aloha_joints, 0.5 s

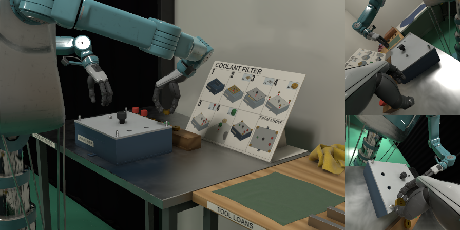R joints 72 22 -81 55 112 -79 -93, 494 -119 147, 0 1 -100, -47 88 0, 21, tips 15 30 124, 24 64 125, 5 67 125. L joints 42 50 -50 92 90 -65 -57, 439 228 123, 0 0 -100, -16 99 0, 50, tips 15 -14 124, 22 -79 125, 4 -79 125. Torso joints 418. Base. Camera -445 -1349 511, 60 76 -24, 79 -62 0
[0.733, 0.869, -0.880, 1.598, 1.572, -1.130, -0.994, 0.52, 0.015, -0.014, 0.124, 0.022, -0.079, 0.125, 0.004, -0.079, 0.125, 1.264, 0.392, -1.421, 0.964, 1.953, -1.371, -1.617, 0.22, 0.015, 0.030, 0.124, 0.024, 0.064, 0.125, 0.005, 0.067, 0.125, 0.418, 0.000, 0.000, 0.000]

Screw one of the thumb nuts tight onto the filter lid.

[0.733, 0.869, -0.880, 1.598, 1.572, -1.130, -0.994, 0.52, 0.015, -0.015, 0.124, 0.022, -0.079, 0.125, 0.004, -0.079, 0.126, 1.254, 0.379, -1.422, 0.943, 1.946, -1.387, -1.654, 0.06, 0.016, 0.047, 0.118, 0.022, 0.056, 0.122, 0.005, 0.058, 0.121, 0.418, 0.000, 0.000, 0.000]
